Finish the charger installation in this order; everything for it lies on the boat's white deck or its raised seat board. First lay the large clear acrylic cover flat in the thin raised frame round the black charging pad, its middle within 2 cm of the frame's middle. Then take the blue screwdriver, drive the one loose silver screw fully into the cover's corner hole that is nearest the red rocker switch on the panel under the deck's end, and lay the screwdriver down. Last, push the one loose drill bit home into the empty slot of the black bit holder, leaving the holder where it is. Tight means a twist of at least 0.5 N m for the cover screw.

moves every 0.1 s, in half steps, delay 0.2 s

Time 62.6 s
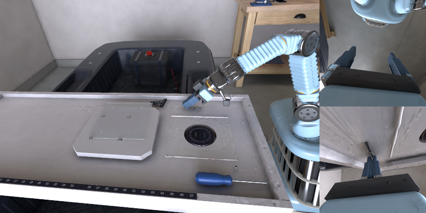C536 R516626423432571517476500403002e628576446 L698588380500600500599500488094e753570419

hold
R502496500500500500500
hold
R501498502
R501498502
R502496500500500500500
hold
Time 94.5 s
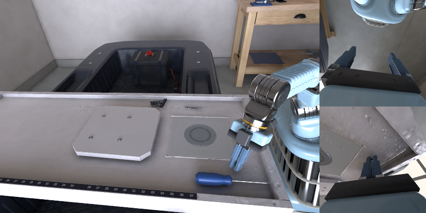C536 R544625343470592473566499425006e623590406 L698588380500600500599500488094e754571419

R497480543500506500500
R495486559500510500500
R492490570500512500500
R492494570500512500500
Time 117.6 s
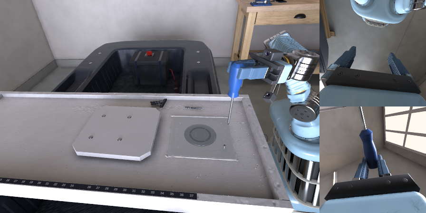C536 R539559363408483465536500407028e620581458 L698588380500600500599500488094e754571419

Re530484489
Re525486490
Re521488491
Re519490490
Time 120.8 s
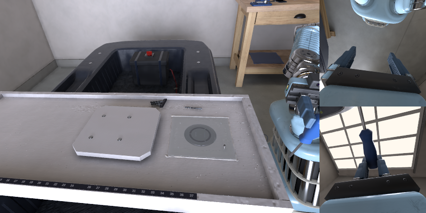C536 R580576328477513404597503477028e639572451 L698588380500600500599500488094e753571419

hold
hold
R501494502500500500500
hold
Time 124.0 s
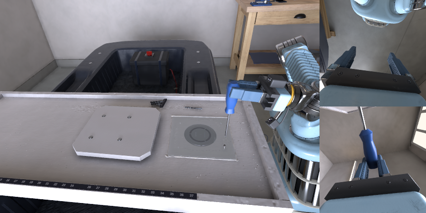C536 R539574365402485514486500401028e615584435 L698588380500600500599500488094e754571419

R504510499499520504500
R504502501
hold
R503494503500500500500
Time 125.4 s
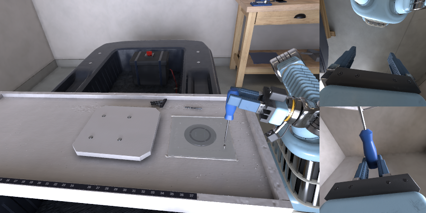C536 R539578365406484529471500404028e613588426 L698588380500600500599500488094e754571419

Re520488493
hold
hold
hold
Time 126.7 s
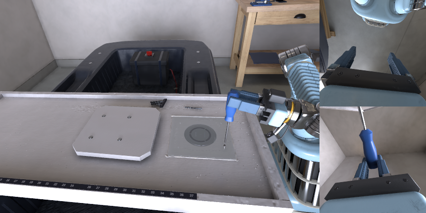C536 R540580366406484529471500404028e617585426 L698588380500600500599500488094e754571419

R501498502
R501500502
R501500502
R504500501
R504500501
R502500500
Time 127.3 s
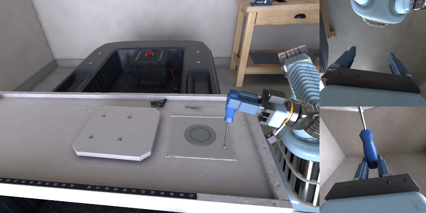C536 R540581366406484529471500404028e617585426 L698588380500600500599500488094e754571419

R501502502
R501496502
hold
hold
hold
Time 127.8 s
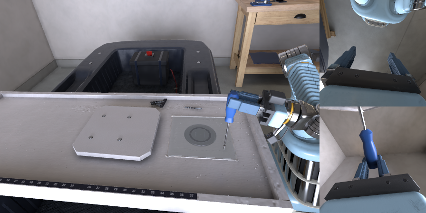C536 R540581366406484529471500404028e617585426 L698588380500600500599500488094e753571419

hold
hold
R502496500
R500496500
R500498498
R500498498
R499498498
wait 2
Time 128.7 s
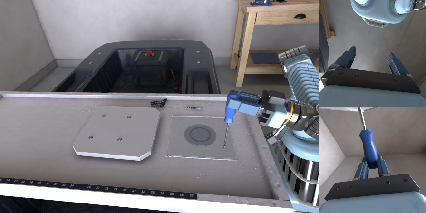C536 R540581365406484529470500404028e616586425 L698588380500600500599500488094e753571419

hold
R502498500
R504498501
hold
R505498503
R505498503
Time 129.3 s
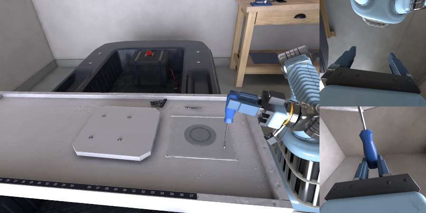C536 R539581365406483529471500404028e616586425 L698588380500600500599500488094e753571419

R507498504
hold
hold
hold
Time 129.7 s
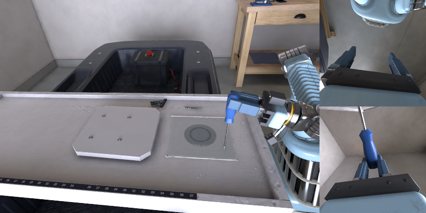C536 R540581365406483529471499404028e617585425 L698588380500600500599500488094e753571419

R500498500500492498500
R497498497500480498500
R497500497500468498500
R499500498500458498500
R499500498500454498500
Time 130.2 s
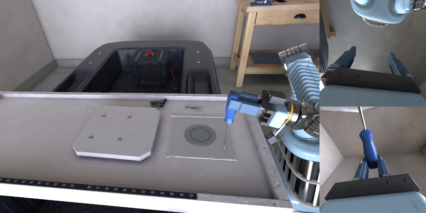C536 R539581365403484521479500402028e620582431 L698588380500600500599500488094e754571419

R500500498500454498500
R500500498502452499500
R503500497502452499500
R503500497502452499500
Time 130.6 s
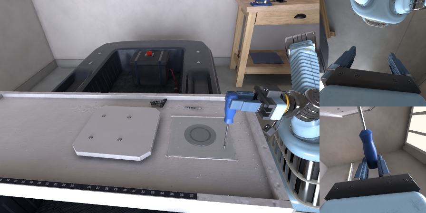C536 R539581364402484490510499401028e630575443 L698588380500600500599500488094e753571419

R503500497502452499500
R503500497502452499500
R505500497502452499500
R505500497502454500500
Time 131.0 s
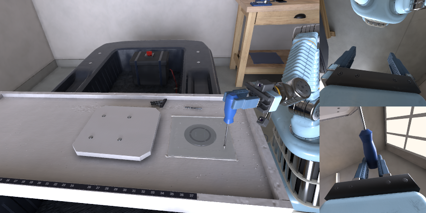C536 R539581363410484459542499409028e639572451 L698588380500600500599500488094e753571419

R504500499502454500500
R505500497502452500500
R505500497504452501500
R505500497504452501500
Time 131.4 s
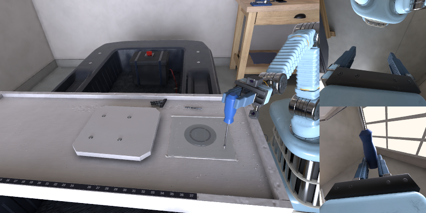C536 R540581363428484433568499427028e639572455 L698588380500600500599500488094e753571419

R505500497504452501500
R507498496503450503500
R509498496503450503500
R509498498501450502500
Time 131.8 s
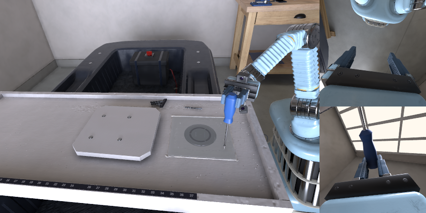C536 R540581362453484413588499452028e633574454 L698588380500600500599500488094e753571419

R506498500501452502500
R507498498501452502500
R509498498501452502500
R508498500500458502500
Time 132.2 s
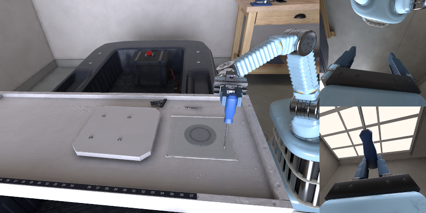C536 R541581362484485402599499484028e623579445 L698588380500600500599500488094e753571419

R506496500499468504500
R506498500499480504500
hold
hold
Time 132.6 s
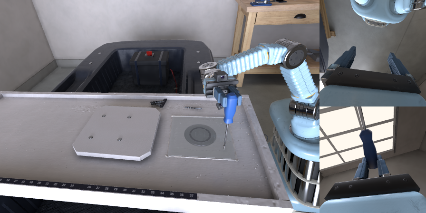C536 R541581362509485402600499510028e613585438 L698588380500600500599500488094e754571419

hold
R502500499501508502500
R500504500501516502500
R498508500502528500500
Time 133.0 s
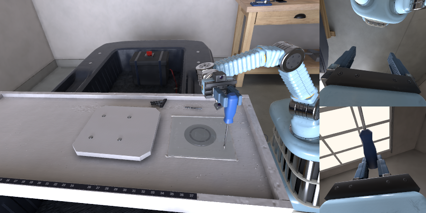C536 R542581362511484402599499511028e614585438 L698588380500600500599500488094e754571419

R494510499504538501500
R496512499504542501500
R496512501504544501500
R494512500504544499500
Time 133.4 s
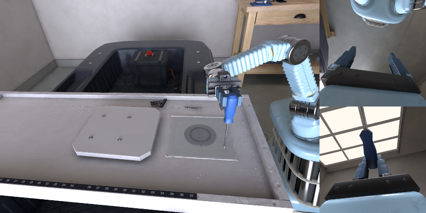C536 R541581362490484402599500490028e623578445 L698588380500600500599500488094e753571419

R494512500504546499500
R496514501504546499500
R495514503506546500500
R495514503507546498500
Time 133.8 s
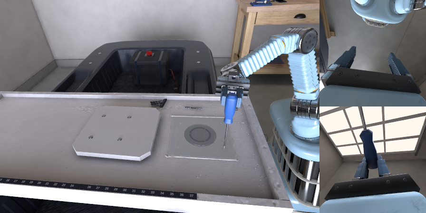C536 R540581362462484409592500461029e632575454 L698588380500600500599500488094e753571419

R495514503505544497500
R496514501505544497500
R496514501505544497500
R495514503505546497500
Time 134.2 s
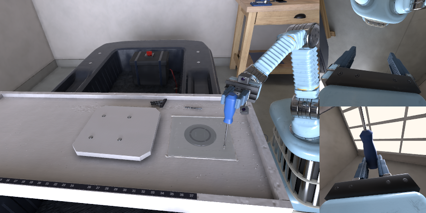C536 R540582362437484424577500436029e637573457 L698588380500600500599500488094e753571419

R495514505502546499500
R495514505502546499500
R495514505503546497500
R494514507503548497500
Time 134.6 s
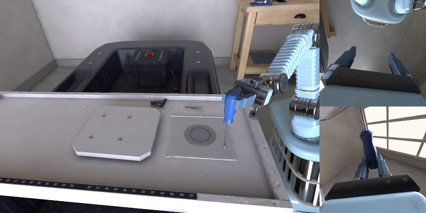C536 R539582363418484446555500417029e638572453 L698588380500600500599500488094e753571419

R494512507501548496500
R494512507500546498500
R497512505500546498500
R497512505502546499500
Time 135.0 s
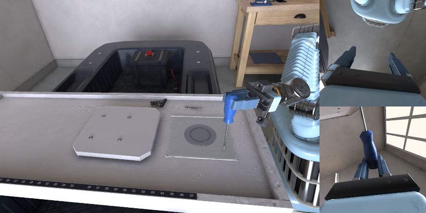C536 R539582363405485473528500404029e633574446 L698588380500600500599500488094e753571419

R499512506502548499500
R498512508500548498500
R499512506500546498500
R500510506500546498500
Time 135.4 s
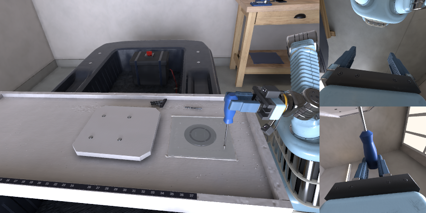C536 R539582364401484502498501400029e624579435 L698588380500600500599500488094e753571419

R500510506500548498500
R502510507500548498500
R503510505500546498500
R503510505500540498500
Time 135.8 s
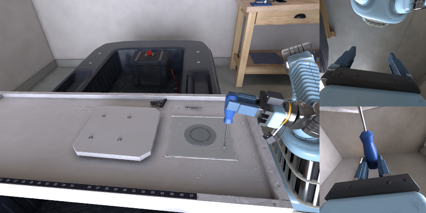C536 R539582365406484531469501405029e617587421 L698588380500600500599500488094e753571419

R503508503499532498500
R503508503499520498500
hold
hold
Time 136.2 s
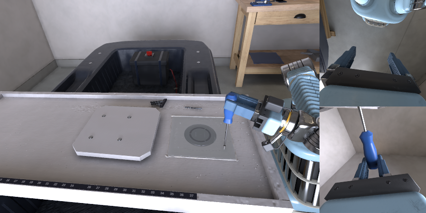C536 R539582366416484552447501415029e615594410 L698588380500600500599500488094e753571419

hold
R504506499500494500500
R507504498500484500500
R504504499500472500500
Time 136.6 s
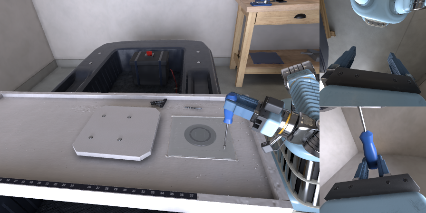C536 R539582366416483551448501415029e615593411 L698588380500600500599500488094e753571419

R500502498500462498500
R500502498500458498500
R500502498500456498500
R500502498500456498500
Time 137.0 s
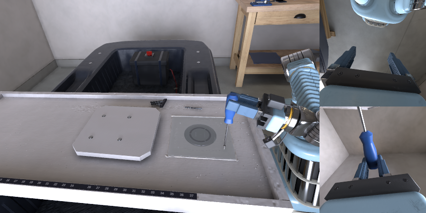C536 R539582365406482528471500404029e618585424 L698588380500600500599500488094e753571419

R500502498500454498500
R501502496500456498500
R503502497502454499500
R503502497503452497500
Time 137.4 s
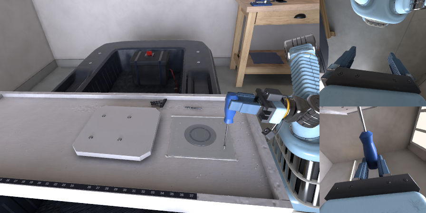C536 R539582364402482498502499400029e626577438 L698588380500600500599500488094e753571419

R503502497503452497500
R503502497502452499500
R503500497502452499500
R503502497502454499500
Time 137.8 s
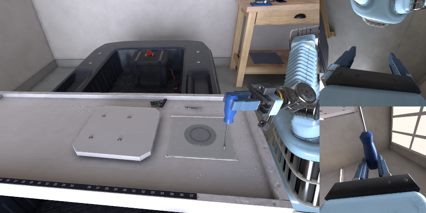C536 R539582363407482467533500406028e635573448 L698588380500600500599500488094e753571419

R505500497502454499500
R505500497502452499500
R505500497502452499500
R504500499502454500500
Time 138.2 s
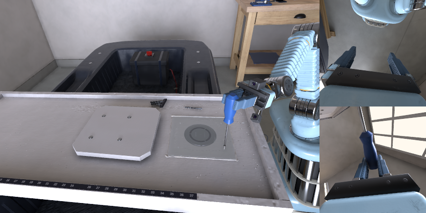C536 R540582362422483440561499421028e639572454 L698588380500600500599500488094e753571419

R504500499502454500500
R505500497502452500500
R507500498504452501500
R509500498503452503500
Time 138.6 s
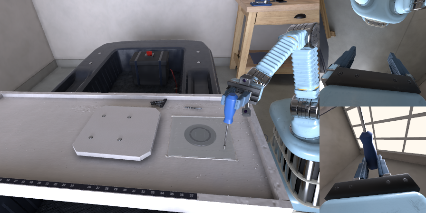C536 R540582362445483418583499444028e635574456 L698588380500600500599500488094e753571419

R509498498501454502500
R507498498501454502500
R507498498501454502500
R507498498501452502500
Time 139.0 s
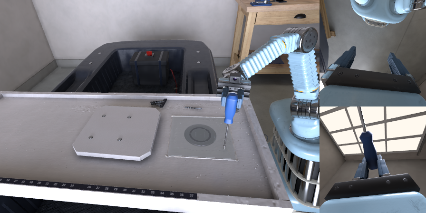C536 R541582362474483405596499473028e628576450 L698588380500600500599500488094e753571419

R506498500501454502500
R506498500501460502500
R506498501500468502500e450536471
R506498501
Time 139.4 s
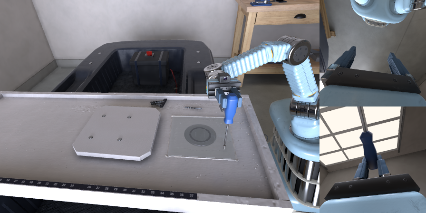C536 R541582361503483401600499504028e617583439 L698588380500600500599500488094e754571419

R504498501500492502500
hold
hold
R504498501
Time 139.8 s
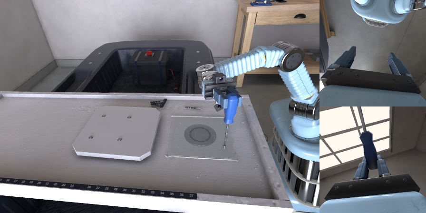C536 R542582361512483402599499512028e613585437 L698588380500600500599500488094e754571419

R502500500501504502500
R502502500501512502500
R500506500501524502500
R496510499502534500500
R494512500504540499500
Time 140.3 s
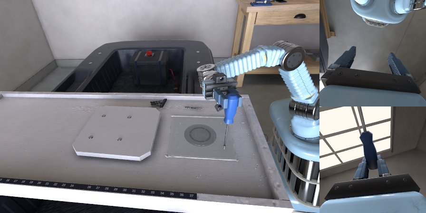C536 R542582361506483402600500506028e616582440 L698588380500600500599500488094e754571419

R494512500504544499500
R496512501504544499500
R496512501506544500500
R496512501506546500500
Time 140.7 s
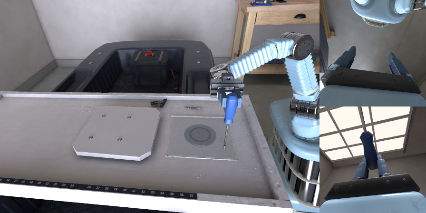C536 R541582361479482404598500479028e627576448 L698588380500600500599500488094e753571419

R495514503504546499500
R495514503504546499500
R493514502505546497500
R495514503505546497500
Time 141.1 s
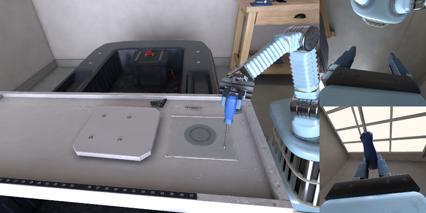C536 R540582362452482414587500451029e634574455 L698588380500600500599500488094e753571419

R495514503505544497500
R495514503505544497500
R495514503503546497500
R495514505503546497500
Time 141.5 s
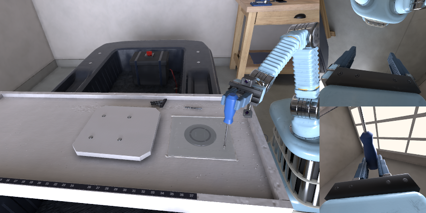C536 R540582362429483432569500428029e638573455 L698588380500600500599500488094e753571419

R495514505503546497500
R494512507503546497500
R496512507500546498500
R496512507500546498500
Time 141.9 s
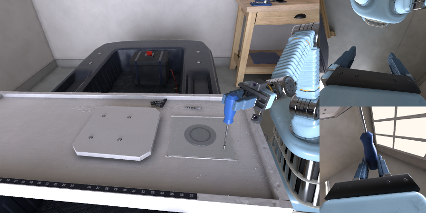C536 R539582363412483455545501411029e636573450 L698588380500600500599500488094e753571419

R496512507500548498500
R497512505502548499500
R499512506500548498500
R499512506500546498500
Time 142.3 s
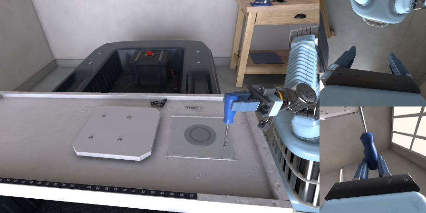C536 R539583364403483483517500401029e629576442 L698588380500600500599500488094e753571419

R499512506500546498500
R499510506500548498500
R500510506500548498500
R502510507500546498500
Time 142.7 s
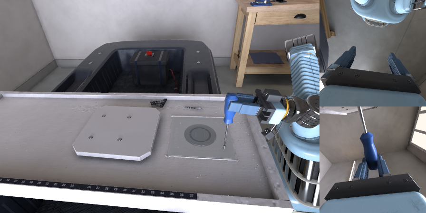C536 R539583364402483513487501401029e621581430 L698588380500600500599500488094e753571419

R502510507500546498500
R503510505500544498500
R503508503500536498500
R503508503499526498500
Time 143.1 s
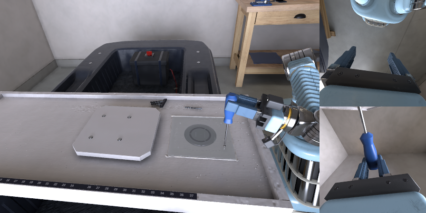C536 R539583365410483541458501409029e616590415 L698588380500600500599500488094e753571419

hold
hold
hold
R504506499500496500500
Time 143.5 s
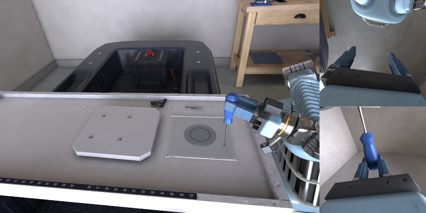C536 R539583366417482552447501415029e615593410 L698588380500600500599500488094e753571419

R506504500500484500500
R504502499500472500500
R502500499500462498500
R500500498500458498500
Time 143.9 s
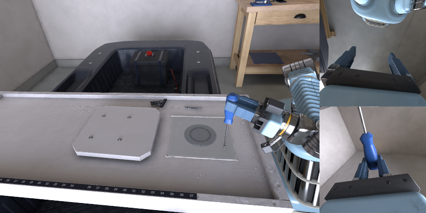C536 R539583365413481545454500411029e616589416 L698588380500600500599500488094e753571419

R500500498500456498500
R500500498500456498500
R500500498500454498500
R503500497500454498500
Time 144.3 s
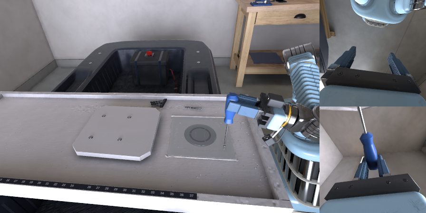C536 R539583365403481517482500402029e622581431 L698588380500600500599500488094e753571419

R503500497500454498500
R503500497502454499500
R503500497502454499500
R503500497502452499500
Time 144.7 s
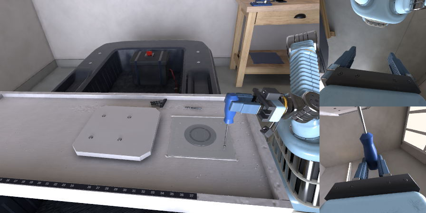C536 R539583364403481487514499401029e630575444 L698588380500600500599500488094e753571419

R503500497502452499500
R503500497502452499500
R505500497502454499500
R504500499502452499500
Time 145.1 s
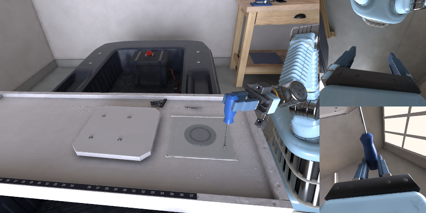C536 R539583363412481457544500410028e637573452 L698588380500600500599500488094e753571419

R504500499502452500500
R505500497502454500500
R505500497502454500500
R505500497502452500500
